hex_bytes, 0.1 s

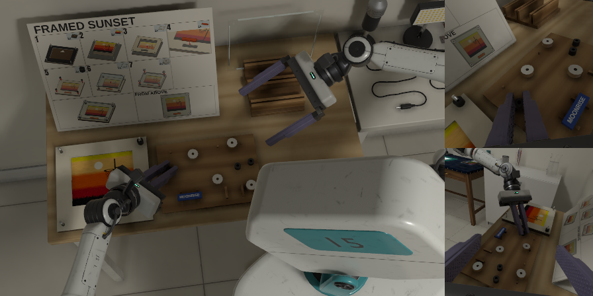R 80 1153 559, -81 44 -38, -42 0 91, 128. L -134 1305 486, 45 64 62, 81 0 -59, 15. Base. Camera 2131, 0 92 38, 100 0 0

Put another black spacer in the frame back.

80080080080080080000283B8017D0800800800E82800800800
